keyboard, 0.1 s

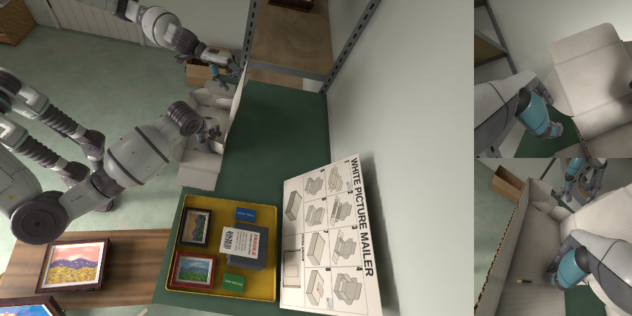R -1 820 538, 19 96 -18, 53 6 85, 0, tips 21 40 153, 26 57 151, 8 57 79. L 75 724 773, 55 76 -35, -78 62 12, 32, tips 21 -21 153, 22 -92 154, 9 -54 93. Base. Camera 1692, 11 86 50, 99 -12 0

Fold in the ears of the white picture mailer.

L> a6 w1 z2 index -1 0 0
